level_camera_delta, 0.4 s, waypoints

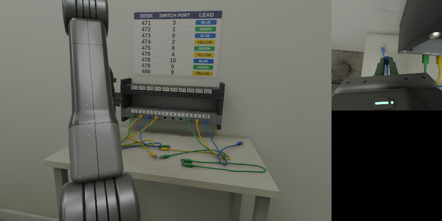R -254 243 955, 1 88 47, 100 0 -3, 12. Base. Camera 1144, 1 22 98, 100 -3 0

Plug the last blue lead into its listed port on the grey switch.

R623473424499509499488 B500500500
